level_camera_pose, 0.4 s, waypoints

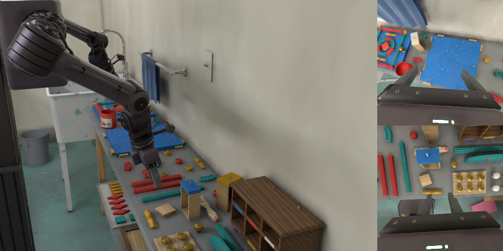R -98 547 1027, 23 97 11, 39 1 -92, 40. L -310 466 1733, 37 83 41, 52 19 -83, 110. Base. Camera 719, 0 34 94, 100 0 0
R476637507523597511539501408040 L422617683537583541552519417110 B500500500

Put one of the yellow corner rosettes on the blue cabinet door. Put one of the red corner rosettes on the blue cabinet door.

R475652507523597511539501408040 L422632683537583541552519417110
